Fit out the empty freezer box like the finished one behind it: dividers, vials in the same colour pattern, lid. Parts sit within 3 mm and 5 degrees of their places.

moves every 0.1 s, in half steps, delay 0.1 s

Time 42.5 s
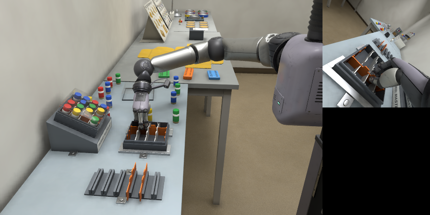C525 R483622473501600491487491401000t513533604i521545605m506545605r492534548e551570526

Rt500504498i500498499m500498499
Rt501500500i501500500m500499500
Rt500499500i500502500m500502500
Rt500498500i500503500m500503500
Rt500497500i500504500m500504500
Ri500503500
Ri500503500
hold
R501488499
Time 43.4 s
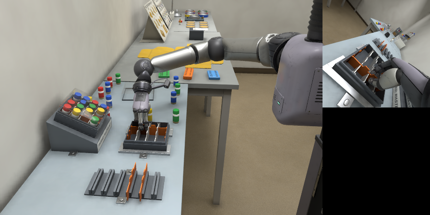C525 R483622473501600491487491401007t513530604i520549605m506549605r492534548e551570526

R500470497
R500444494i500499500
R501416490501504499500t500499500i499500500r500500503e500472506
R499414477503514500500r500499505e506472508
R498434458503530500500i500501500r500499505
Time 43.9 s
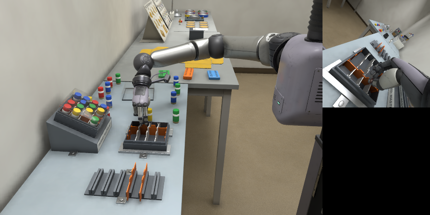C525 R483615472501600491487491401007t513530604i520549605m506549605r492534548e551567526

R497466441503542500500t500499500r500500504
R497490432503548500500r500501503
R495502431503548500500
R495508431503548500500
R495508431501550501500e484490488
